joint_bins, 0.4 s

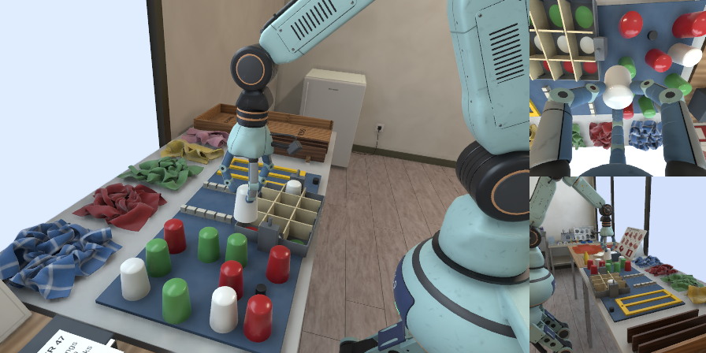R joints -3 13 111 0 47 -55, 425 22 996, 0 0 -100, 53 85 0, 39, tips 0 -27 146, 24 14 146, -24 14 146. Torso joints 271. Base. Camera 265 562 1331, 20 -86 -47, -96 -26 8

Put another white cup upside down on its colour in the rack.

157 112 153 134 118 41 43 128 128 128 128 128 128 128 128 128 128 128 128 128
